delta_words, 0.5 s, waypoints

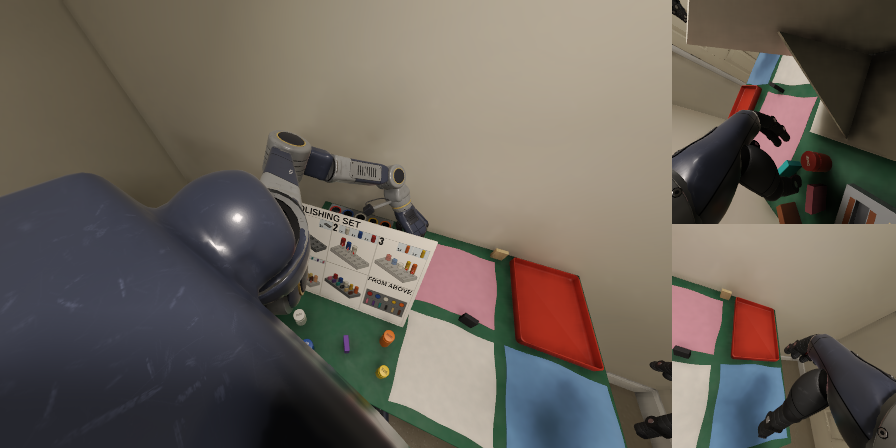R 484 430 0, 0 100 0, 79 0 62, 96, tips 15 -12 123, 21 106 124, 4 106 125, -13 107 122, -28 104 102. L 237 628 415, 17 98 11, -54 0 84, 50, tips 15 -14 124, 24 -79 125, 6 -80 125, -10 -40 66, -21 -39 60. Base. Head 52 52. Camera 739, 0 79 61, 100 0 0

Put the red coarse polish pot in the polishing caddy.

R right 0 tipaway 0 L left 1 down 58 away 1 ccw 1 open 1t500500500i500500500m500500500r500500500l501500500 B500500500
